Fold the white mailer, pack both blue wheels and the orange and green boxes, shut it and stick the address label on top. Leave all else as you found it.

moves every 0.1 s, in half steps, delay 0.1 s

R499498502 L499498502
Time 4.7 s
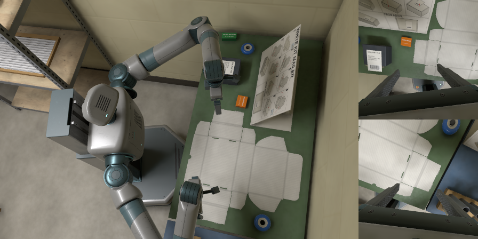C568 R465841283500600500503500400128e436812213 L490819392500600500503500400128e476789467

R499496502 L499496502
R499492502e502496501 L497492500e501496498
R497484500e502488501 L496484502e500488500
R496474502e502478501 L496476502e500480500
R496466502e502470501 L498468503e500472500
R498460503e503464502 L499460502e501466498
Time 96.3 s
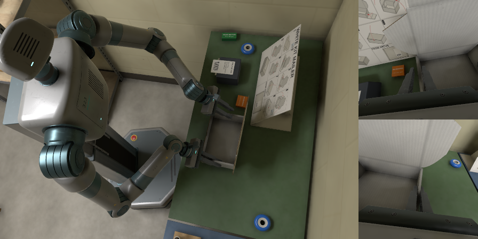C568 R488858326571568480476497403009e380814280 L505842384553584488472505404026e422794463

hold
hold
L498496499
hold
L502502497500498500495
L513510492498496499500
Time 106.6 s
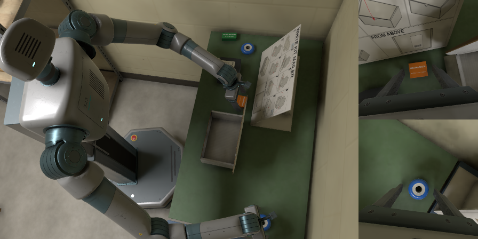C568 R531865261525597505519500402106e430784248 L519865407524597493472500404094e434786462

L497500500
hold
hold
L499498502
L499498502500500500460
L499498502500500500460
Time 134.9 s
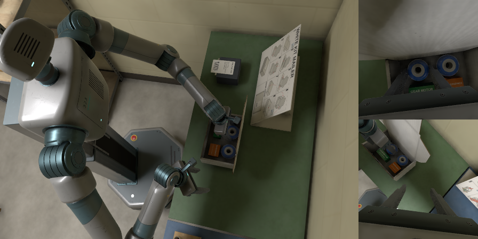C568 R471821301537593508542491410080e401783229 L504865366525597494476500403073e434794437

R546494494497442510500 L499492502
R549494493499438512500 L497480500
R549492493500438510500 L493442503
R547490492500438510500 L487404505e520480524
R547492492499438509500 L484378508498504499500e526472533
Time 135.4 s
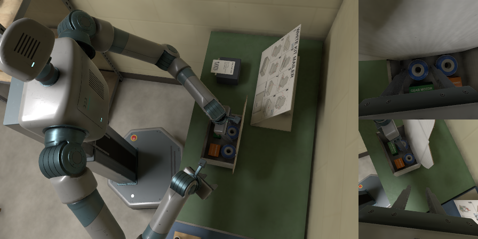C568 R480820300525595518573494432050e409774224 L504862366525597494476500403082e435793438

R551492494499438509500 L480370510498510499500e529468538
R564494504499442509500 L473372517497524498500
R574498516499450509500 L467374523495536497500
R576500545499468504500 L460380533493550495500
R565504571499484502500 L456384537492562494500
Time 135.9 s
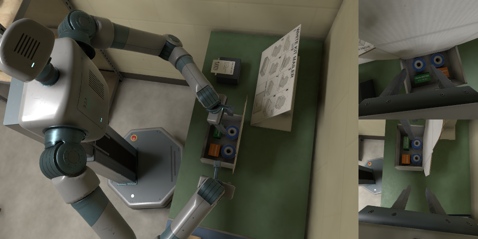C568 R494820299507596526596501472050e427769230 L499833369526596488462498408082e440786452

R545504581 L452390540492568494500
R526504573 L452392540492570494500
R511502547 L463396530495570497500
L476402520500572497500
L499412504507572500500
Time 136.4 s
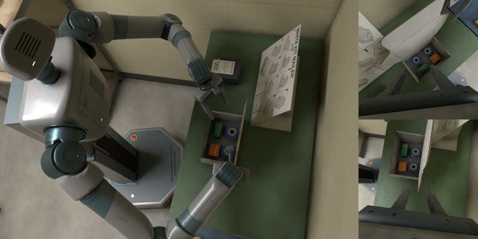C568 R503821313505597525597501476050e436772240 L491810377520594471423497437082e443773469

L519422491513570502500
L538430481522566503500
L551436473527566504500
R497498500 L559438469529564504500e598398415
L565440468530564502500e593380414
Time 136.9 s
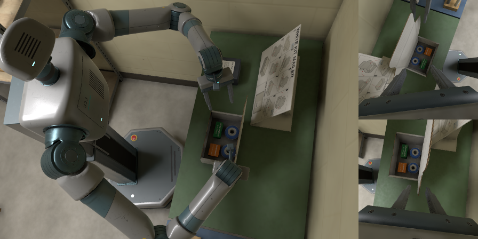C568 R503821313506597525597501476050e436772240 L496796375506597475403501477082e456759463

L571444462529562501500e587366410
L577458461527558500500e573374405
L568504463520540500500e547428411
L554552470e521488429
L530576482e502526460
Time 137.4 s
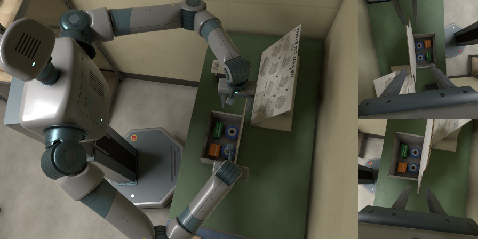C568 R503821313506597525597501476050e436772240 L512788366498600496403498523082e474735441

L512570494
L500544503
L498522503498500499500
hold
L497500500
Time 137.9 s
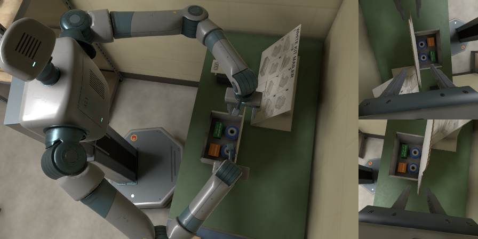C568 R503821313506597525597501476050e436772240 L515799364498600497403499524082e473739439

hold
hold
hold
hold
R497496505
R495496507 L496498502
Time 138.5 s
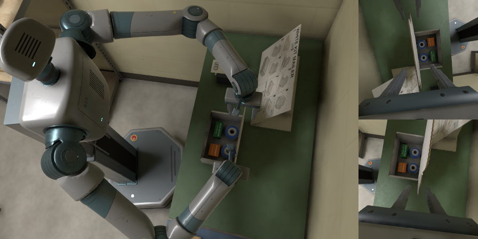C568 R503821313506597525597501476050e436772240 L515799364498600497403499524082e473739439

hold
R498498503
hold
hold
R498498503500500500460 L498498503500500500460
R498498503500500500460 L498498503500500500460
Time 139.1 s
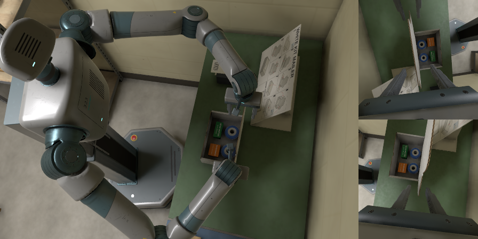C568 R503821314506597525597501476045e436772241 L515799364498600497403499524068e473739439

R498498503500500500460 L498498503500500500460
R497498500500500500486 L496498502500500500460
L497498500500500500469
hold
hold
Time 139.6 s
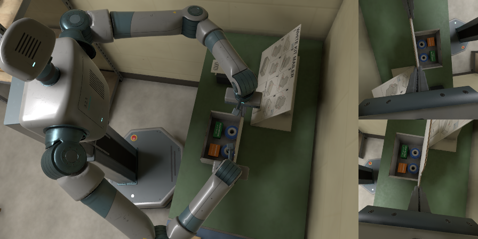C568 R503821314506597525597500476002e436772240 L515799364498600497403499524002e473739439

L496498502
L493498503498500489500
L487500505494500471500
L480502508489500450500
L476504510486500441500
L474506509485500438500
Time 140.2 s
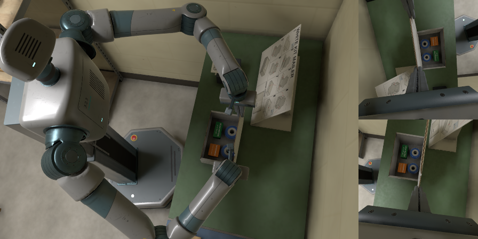C568 R503821314506597525597501476002e436772241 L514799364512599493404513524002e470741446

L477508508485500438500
L478510507485500438500
L480512508485500438500
L481514506485500438500
L481516506485500438500
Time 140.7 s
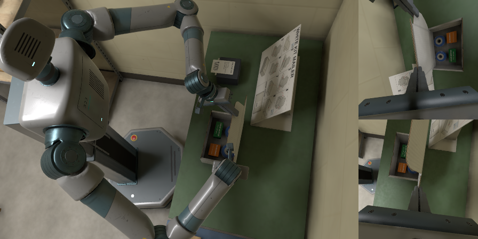C568 R503821314506597525597500476002e436772241 L509801366555582483421558520002e461753461

L484518506485500438500
L487518505485500438500
L488520503485498438500e422584516
L489520505485498435500e423580509
L492520504485498435500
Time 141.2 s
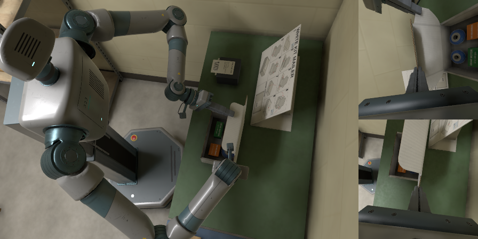C568 R503821314506597525597500476002e437772241 L506805366585546474456589511002e445771468

R496498502 L494520505487498436500
L495520504485498438500
L496520502487496436500e456560459
L496518502488496445500
L496510499
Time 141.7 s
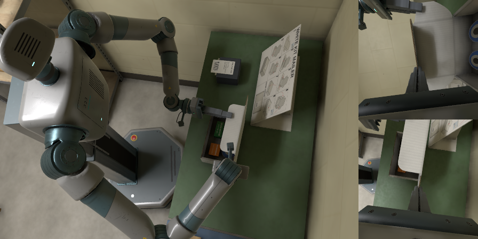C568 R503821314506597524597500475002e437772241 L505811367595494471506600498002e429788465

hold
hold
L498496503500498497500
hold
hold
